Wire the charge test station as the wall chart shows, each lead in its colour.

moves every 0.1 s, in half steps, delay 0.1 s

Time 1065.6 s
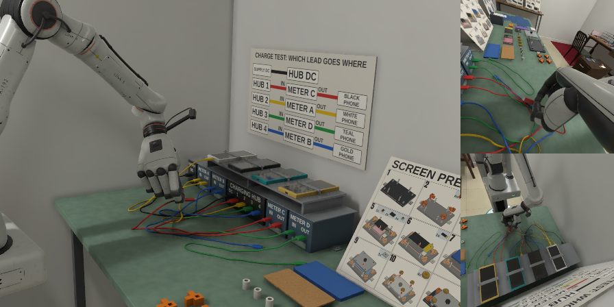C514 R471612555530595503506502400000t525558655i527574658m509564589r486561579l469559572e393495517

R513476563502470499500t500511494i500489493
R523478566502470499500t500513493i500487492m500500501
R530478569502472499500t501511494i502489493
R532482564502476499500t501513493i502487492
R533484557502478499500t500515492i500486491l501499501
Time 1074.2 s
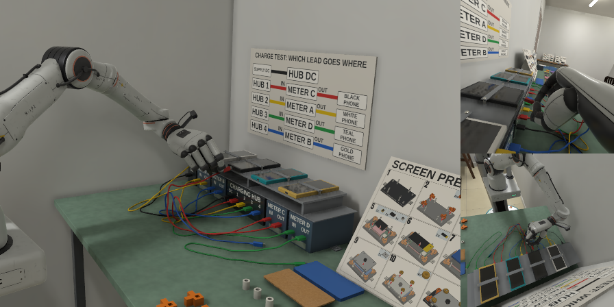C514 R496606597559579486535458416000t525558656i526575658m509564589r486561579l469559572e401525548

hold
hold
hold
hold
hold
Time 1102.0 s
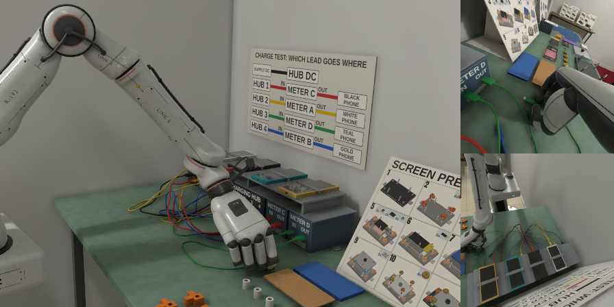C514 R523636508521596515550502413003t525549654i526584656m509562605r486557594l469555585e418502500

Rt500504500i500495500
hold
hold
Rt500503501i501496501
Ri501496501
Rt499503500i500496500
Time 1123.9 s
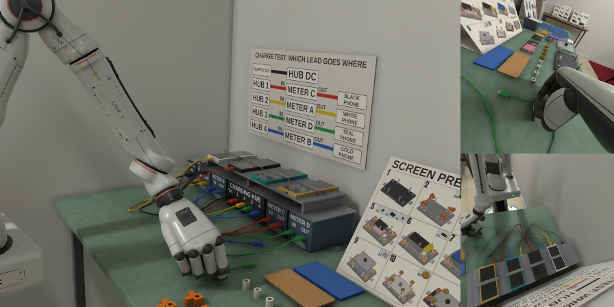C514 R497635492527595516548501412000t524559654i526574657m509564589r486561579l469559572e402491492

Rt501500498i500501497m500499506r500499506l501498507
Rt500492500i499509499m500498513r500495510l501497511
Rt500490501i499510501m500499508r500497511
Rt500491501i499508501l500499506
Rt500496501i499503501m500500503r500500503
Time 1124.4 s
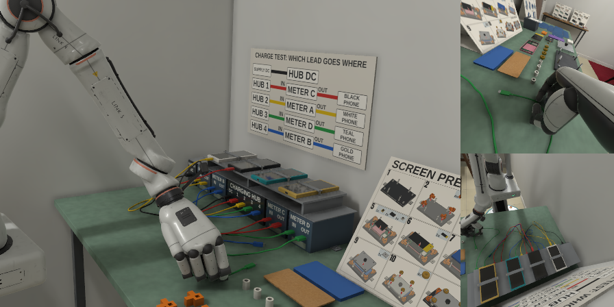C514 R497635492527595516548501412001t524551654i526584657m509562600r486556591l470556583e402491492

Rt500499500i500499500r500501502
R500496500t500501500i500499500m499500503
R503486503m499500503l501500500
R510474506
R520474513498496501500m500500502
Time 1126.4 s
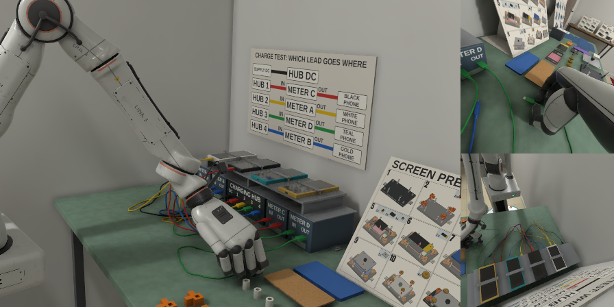C514 R514636501520596520569500428002t524550654i525585656m509561605r486557594l470556585e411496492

R498502501i500499500
hold
Rt500499501
Rt500504500i500495500
hold
Ri500495500
Rt500503501i501495501
hold
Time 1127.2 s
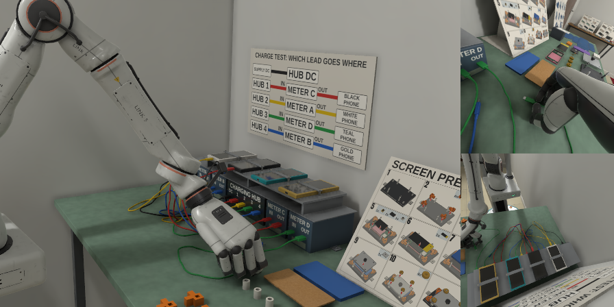C514 R514636501520596520569500428000t525553654i526580656m509561605r486557594l470556585e411496492

Rt500503500i501495500
Rt499503500i500495499
Rt499503500i500495499
Rt499503500i500495499
Rt500500501i500499500
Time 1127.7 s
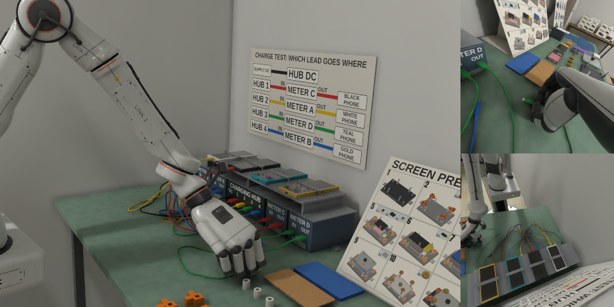C514 R514636501520596520569500428000t524556655i526575657m509561605r486557594l470556585e411496492

Rt501506497i502493496m500500499r500500498l500500499
R498504499t502513493i503487492m500500496r500500496l500500496
Rt503518490i504482488m500500495r500500496l501500496
Rm500500495r500500496l501501496
Rm500500495r500500496l501501496
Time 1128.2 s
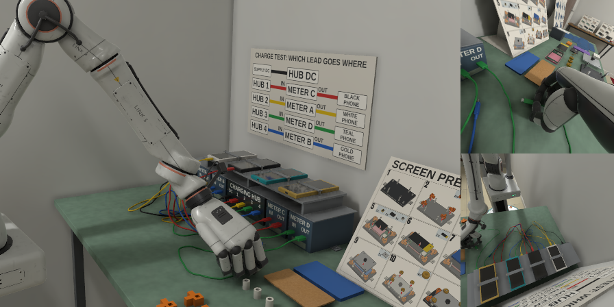C514 R514636501520596520569500428000t526557654i528574657m509562601r486557590l470556581e411496492

Rm500500496r500500496
R498496499m500500496r500501496l500501497
R498488499499500498500m500500496r500501496l500501497
R497476497501500498500m500500496r499501496l500501497
R495466495503500497500t502514493i503486492m500500496r499501496l500501497
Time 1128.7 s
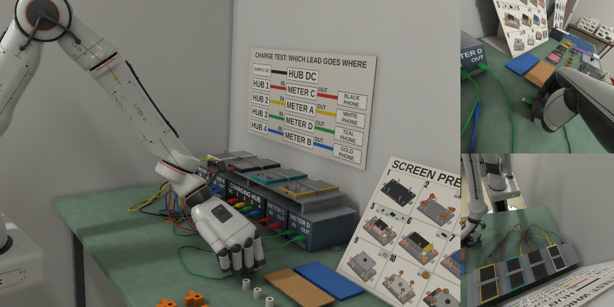C514 R514634501521596520569500428000t525557654i527574657m509562593r486558583l470558575e409495492

R494472493505500495500t501510495i502490494m500501496r500501496l500501497
R495486497t501508496i502491495
Rt501509495i502490494m500502498r500502498l500501499
Rt501509496i502491495
Rr499502499
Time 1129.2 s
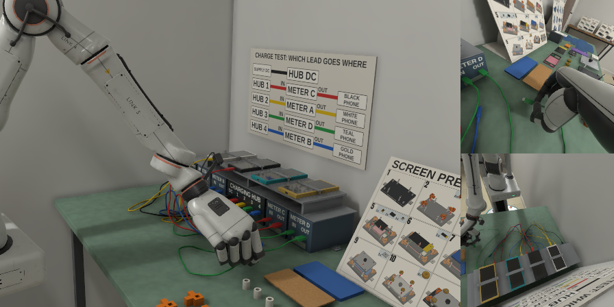C514 R513630500523595522569500428000t524557655i526574657m509564589r486560579l469559572e406493490

hold
hold
R493484510503502503500
R488468522504504505500r500501500
R482454532504504505500t501510495i502490494
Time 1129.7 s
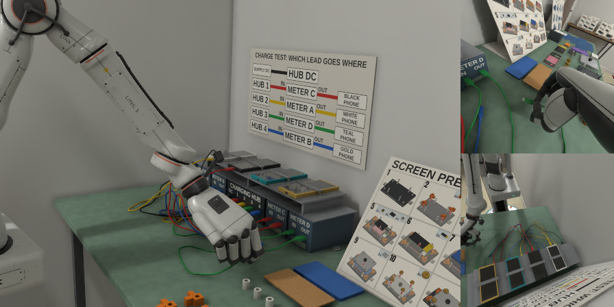C514 R512628502522595523568502427000t525557655i527574658m509564589r486561579l469560572e405492490

R476448542507506509500t501511494i502488493
R475444553509506510500t501513493i502486492
R479446564511506511500t501515492i502485490
R483452571511508511500t502517491i503483489
R488460576511508511500t502519489i503482487
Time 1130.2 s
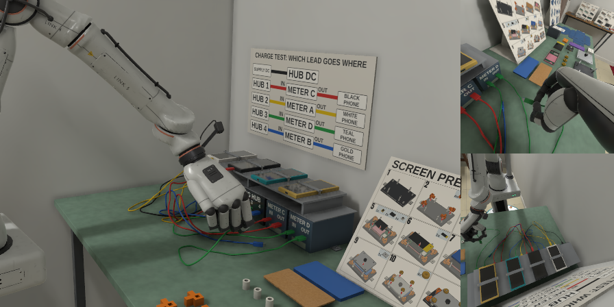C514 R507614516517594528563512423000t525557655i527574657m509564589r486561579l469560572e394488491

R492464581511506509500i504482488
R492468583511506509500
R494470583511506511500
R498472584511506511500
R505480584511506509500
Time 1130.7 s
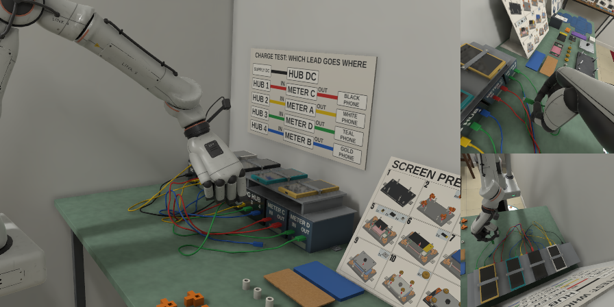C514 R504604541511592537554525420000t524557655i526574657m509564589r486561579l469560572e395489497

R513488584510504507500
R521494581510504506500
R525498576510504506500
R526502563507504504500
R524502549507502502500
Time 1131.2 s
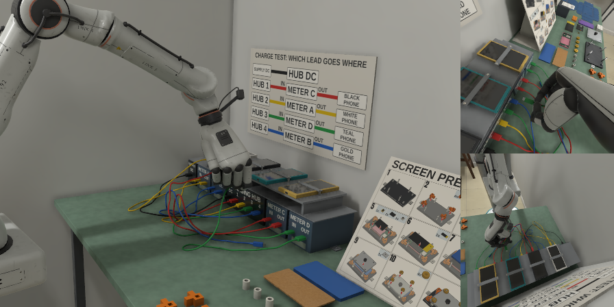C514 R509603561508590543549534419000t524557655i526574657m509564589r486561579l469560572e402494505

R524502535
R522500521
R513500509
hold
Rt502515492i503485491
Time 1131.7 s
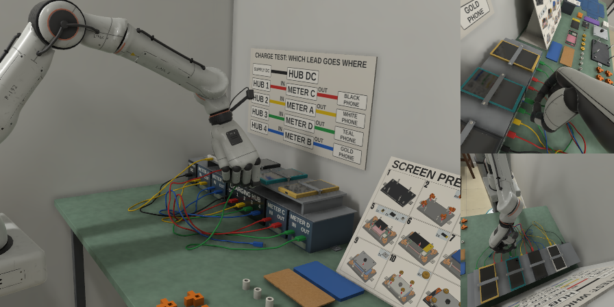C514 R514604568507589544548536420000t524557655i526574657m509564589r486561579l469560572e409499510

Rt501510495i502489494m500501499r499501499l500500499
R499498498t501509496i502491495
Rt501509495
Rm500499501l501500500
Rl501500501
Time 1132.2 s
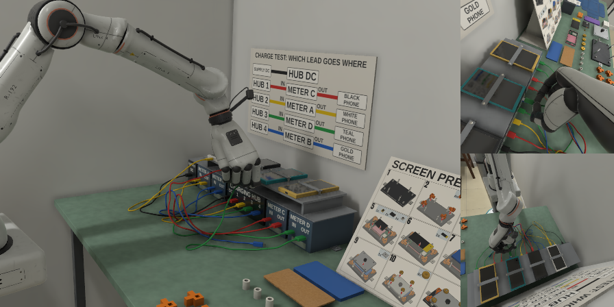C514 R514604568508589545548536420000t525557655i527574658m509565588r485562578l468560571e409499510

hold
R498498501499504498500
R495500505498514494500r500499500
R492502508497520490500
R493502510497522490500
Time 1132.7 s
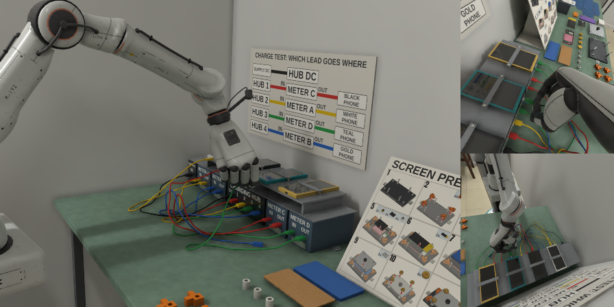C514 R514604569513589543544534417000t525557655i527574658m509564589r485561579l468560572e408499510

R494500508498520492500
R497500505
R498500501499502498500
hold
hold
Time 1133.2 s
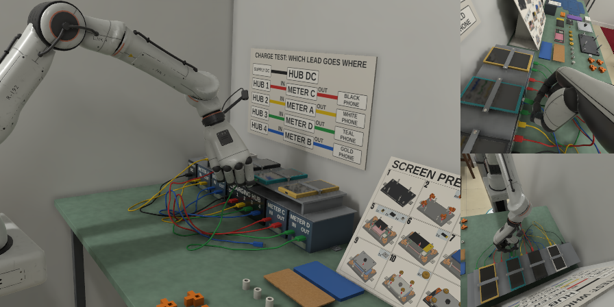C514 R514604570522589540536531412000t525557655i527574658m509564589r485561579l468560572e407500513

hold
R499498498500498500500
R501500498500494500500
R503500497
R504500499
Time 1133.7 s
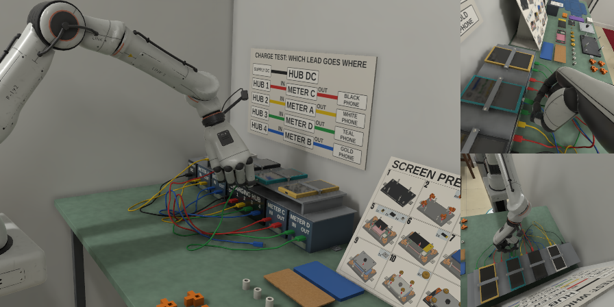C514 R514605570521589540538531413000t525557655i527574658m509564589r485561579l468560572e407500513

hold
hold
R500496500t501510495i502489494
Rt501512493i502488492
Rt501515492i502485491
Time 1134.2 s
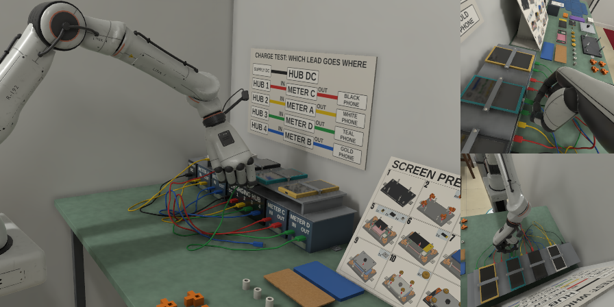C514 R515605570521589540538531413000t525557655i528574658m509564589r485561579l468560572e408500513

R502496499500498500500t501517491i502484489
R501496498500494500500t502516491i503485490
R503496497500492500500t502516491i503484489
R503496497500494500500t502518490i503482488
Rt503516491i504484490
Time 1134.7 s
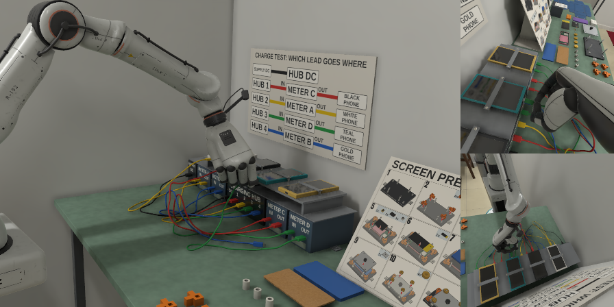C514 R515604570519589541542530415000t524557655i526574657m509564589r485561579l468560572e408500512

Rt503518490i504482488
Rt503519489
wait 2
R502498499
R504498499500498500500
R504496499490496494500
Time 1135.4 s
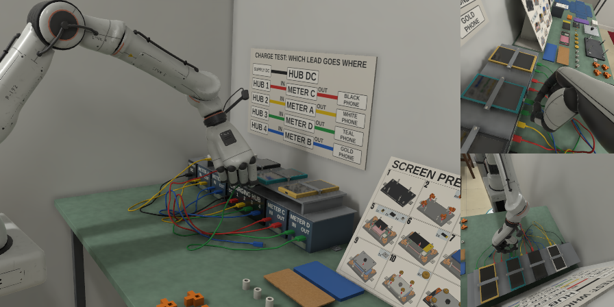C514 R515604570519589541542530415000t524557655i526574657m509564589r485561579l468560572e408500512

R502496501480494487500
R500496506476492482500
R500496506474492480500
R501496504474494480500
R501498504476494482500
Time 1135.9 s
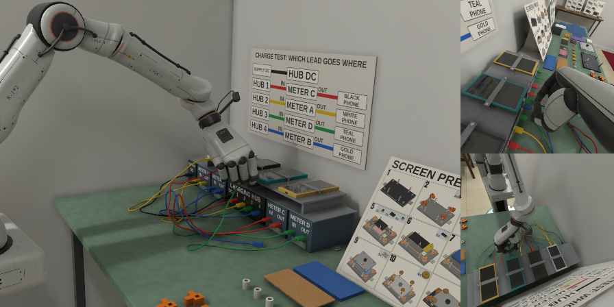C514 R516604570529592525550508414000t524557655i526574657m509564589r485561579l468560572e406501517

R501498504487496489500
hold
R502498501499500498500
hold
hold
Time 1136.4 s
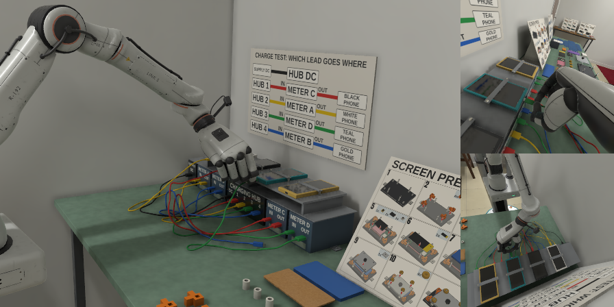C514 R516604569534592518552497415000t524557655i526574657m509564589r485561579l468560572e406502519

R503496503488498493500
R501496504478496488500
R500498506473496487500
R500498506473496485500
R500498506475496484500
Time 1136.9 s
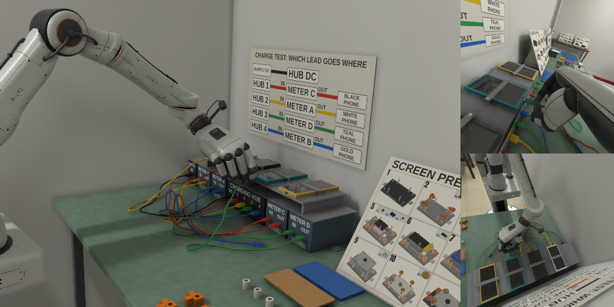C514 R516604569540591506554482418000t524557655i526574657m509564589r485561579l468560572e406504523

R502500506475496484500
R502500506474496482500i504481487
R502500506475496484500
R501500504485498490500
hold
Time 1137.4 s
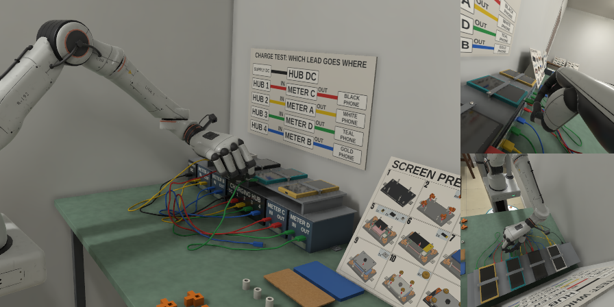C514 R516603569553584486552455428000t525557655i527574657m509564589r485561579l468560572e406510531

hold
R504498501
hold
R506500500
R508500500
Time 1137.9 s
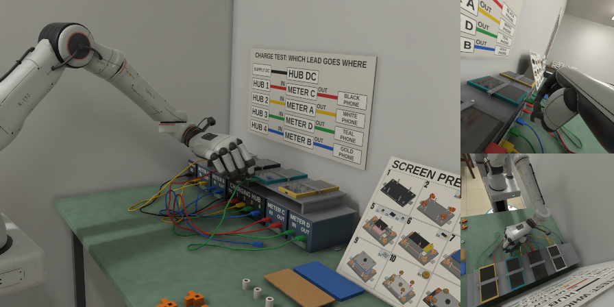C514 R516603569554583485551454428000t525557655i527574657m509564589r485561579l468560572e406511531

R509498502
R509498504
R510498506
R510498506
hold
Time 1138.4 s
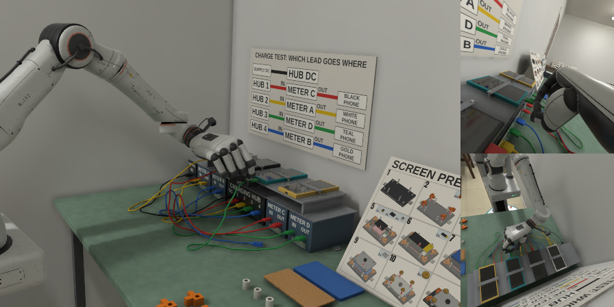C514 R516604569554583485551454428000t525557655i527574657m509564589r485561579l468560572e407511532

hold
R510498506
R512498507
hold
hold
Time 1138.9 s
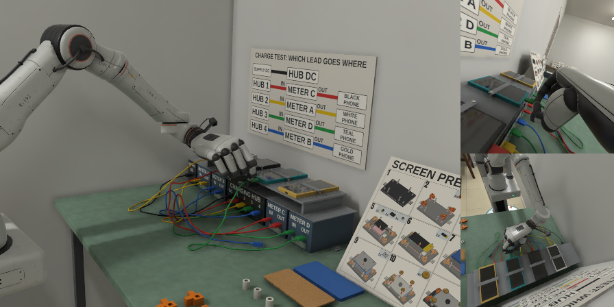C514 R517604570554583485551454428000t525557655i527574657m509564589r485561579l468560572e407512532

hold
R502496499
R497496497t502514491i503486490m500500503r500499502l501499502
Rt501503496i501499495m500496506r501496505l502497507
R497498497501500502500t500493499i499509498m500499513r500497511l501498507
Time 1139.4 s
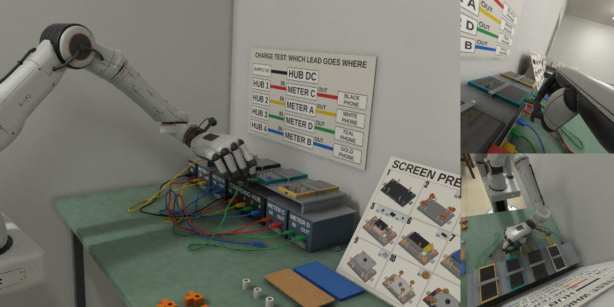C514 R517604570554583485552454428000t524557655i526574657m509563590r485560580l469559573e407511531

R493496491510500507500t500491500i499511499m499499513r500498507l501497509
R490492486523500514500t499490502i498510502r500500504
R489486484530500519500t500496501i499504501r500500503
R492482488530500519500m500500502r500500503l501500502
R496478485528500519500r500500503
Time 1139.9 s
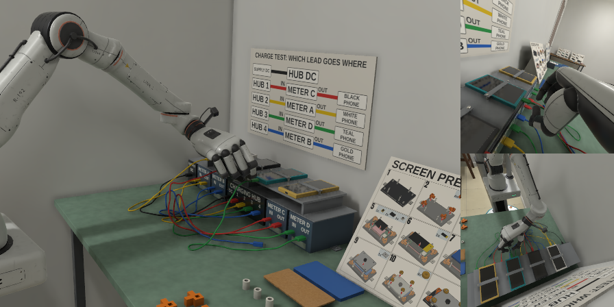C514 R515602568545589500555472422005t524548655i525586657m509562604r486557590l470555583e405505525

R498474480529500521500r500500503
R499470475531498520500
R499470475528498517500
R499480482515500510500
R500492494505500505500
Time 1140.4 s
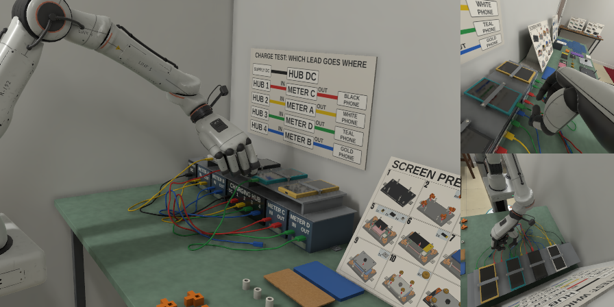C514 R514596565530592524558502418004t525548654i525586656m509561605r486557594l470555584e400496512

hold
hold
R497498497
hold
R499498482501506502500t500501500i500499500
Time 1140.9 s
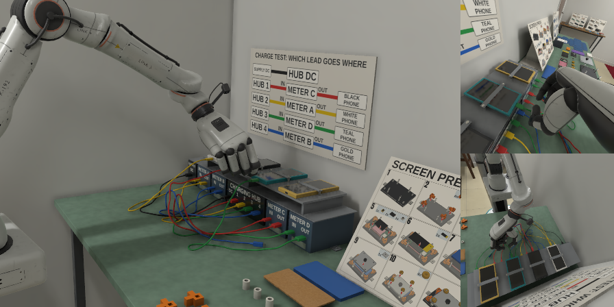C514 R514596565529592525558504419004t525548654i525586656m509561605r486557594l470555584e400495511

R502498454502518506500t500505498i501495498m500500497r500500498l500500498
R502500433502528508500t500501500i500499500m500501500r499500500l500501500
R502502425503530510500t501506498i501494498m500501498r500500498l500500498
R501506429503530510500t500499501i500500501m500500502r500500501l500500501
R499516436502530508500t500502499i500497499m500500499r500500499l501500500
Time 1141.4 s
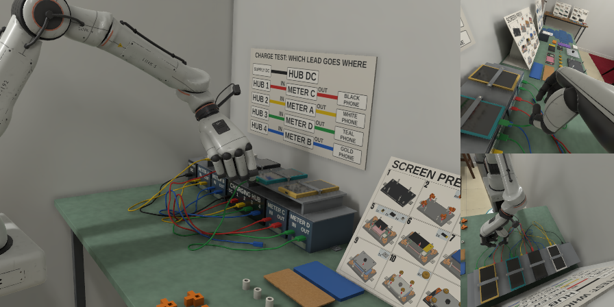C514 R514596550528594521540509409000t525553653i526582655m509562604r486557592l470556583e401495508

R497528445502532506500t499497501i499502501m500500502r500500502l501500501
R493540454504532505500r500500501
R492548463505532503500
R491556469506532500500
R490560478506528500500
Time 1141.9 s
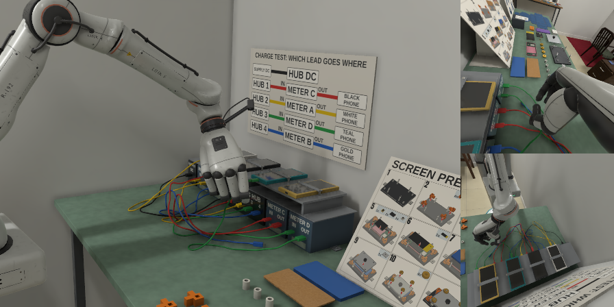C514 R513608536530594517507515401001t524550654i525583656m509562605r486557594l470556584e408498508

R486564485504524501500
R484562496502520501500
R483556505500512500500
R484546509500506500500
R486538508500506500500
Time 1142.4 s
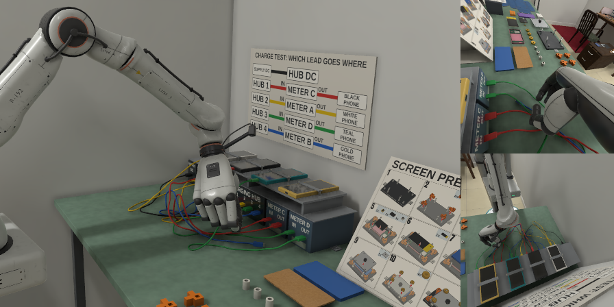C514 R510624535532594513492517402001t524550654i525583656m509562605r486557594l470556584e413503512

R491524507
hold
hold
R499498498
hold
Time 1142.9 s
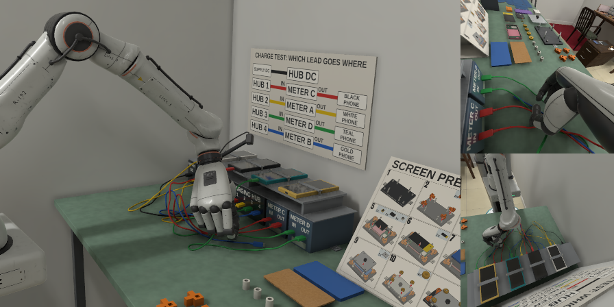C514 R508628536533594513489517402001t524550654i525583656m509562605r486557594l470556584e415505514

Ri501500500m499500500
R498498499502502499500
R496506499508506500500
R496516499516510498500
R496520499516508498500i499500500m501500500
R496520499510506499500
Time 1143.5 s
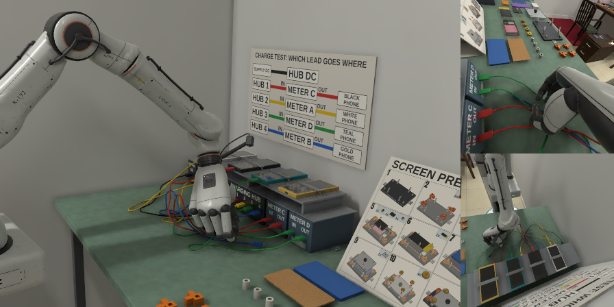C514 R508630537534592517485523404001t524550654i526583656m508562605r486557594l470556584e415505513

R496518501
R498514501
R500506500
hold
hold
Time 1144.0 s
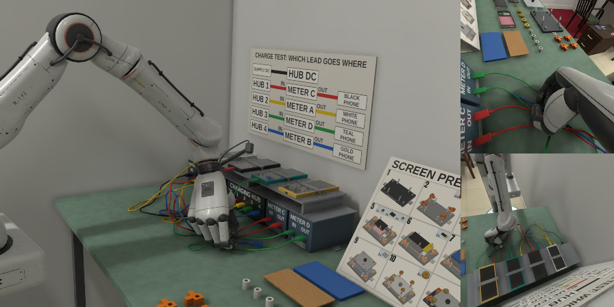C514 R508634537535592520483527405001t524550654i526583656m509562605r486557594l470556584e416506513

R499502502492500502500
R499504504484500502500i500500501
R500504506480498503500
R499504504480498503500t500503500i500497500
R499504502486500502500t500505501i500494500
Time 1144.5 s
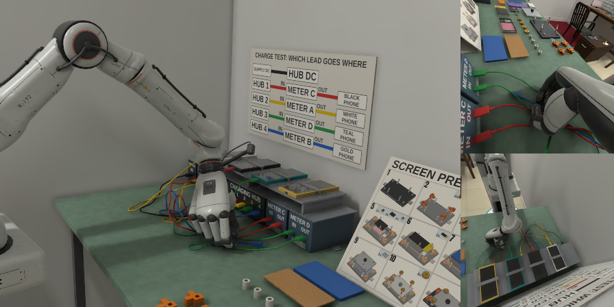C514 R508635538532594509483515403001t524550654i526584657m509562605r486557594l470556584e418509517

hold
Rt500504501i501495500
Rt500504500i501494500
R498496492500502500500t499504499i501494499
R496490485498504501500t499505499i501494499
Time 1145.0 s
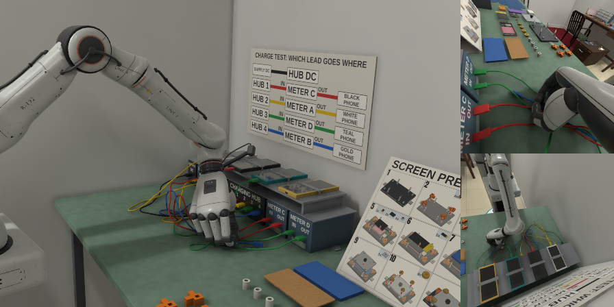C514 R508635538532595505482511402000t525556655i527575657m509562605r486557594l470556584e420512519

R494488477496510501500t499505499
R492488473494516502500t499501499i500498499
R492490473494516502500t500508495i501491494m500500498r500500498l500500499
R494492477496514499500t501515491i503485490m500499495r500500496l500500496
R496496485t502520488i504481487r500500496l501500496
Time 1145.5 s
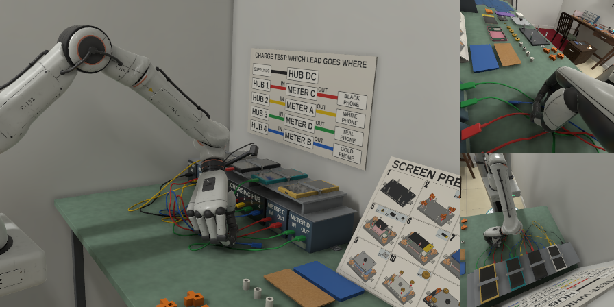C514 R506633530531595497470507405000t526557655i526574657m509561603r486557592l470556583e421512518

R496498495498502501500t502520489m500500495r500500496l501501496
Rm500500495r500500496l501501496
Rr500501496
Rm500500496r500501496l500501497
Rm500500496r500501496l500501497
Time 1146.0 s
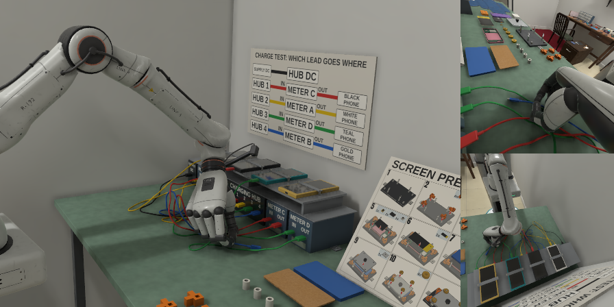C514 R505633530531595496469506405000t526558655i527574657m509561596r486557586l470557577e421512518

R499498498m500500496r500501496l500501497
R498486494498498501500m500501496r499501497l500501497
R497470488494498502500r499501497
R495460481492496502500m500502498r499502498l500501498
R495462474492496502500m500502498
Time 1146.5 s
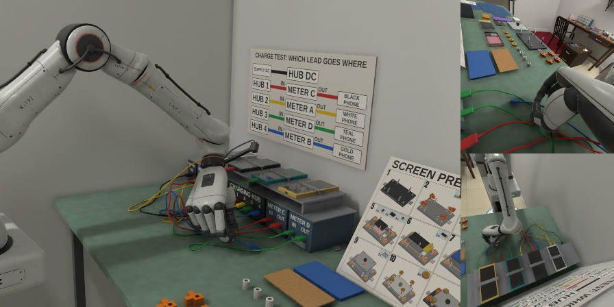C514 R505629528530595494470503405000t526558655i527574657m510562591r486558581l469559573e420511517

R498474463494496502500r500502499
R500490456498496501500r500502499
R500508454500496500500
R496522462499496498500
R492534473498496499500
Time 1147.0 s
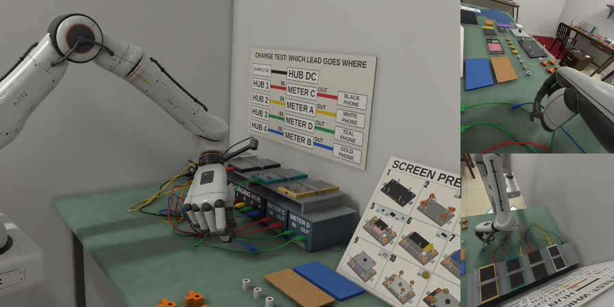C514 R505626518529595493475501403000t526558655i527574657m509564589r486561579l469559572e417506512

R489538484
R489534491500498500500
R489528491
hold
R498502499
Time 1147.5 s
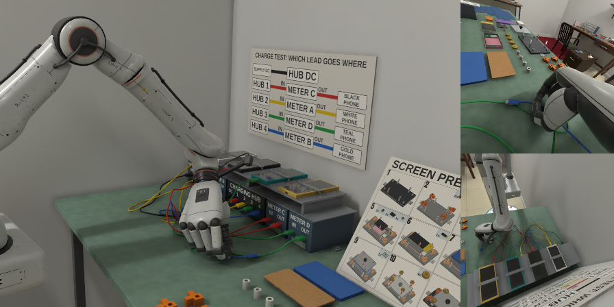C514 R503635514530595493477500403000t526558655i527574657m509564589r486561579l469559572e419508512

hold
hold
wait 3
Rt501519489
Rt500512493i502489492m500499504r500499502l501499502
Rt499500497i500502497m499499508r500497509l501498504
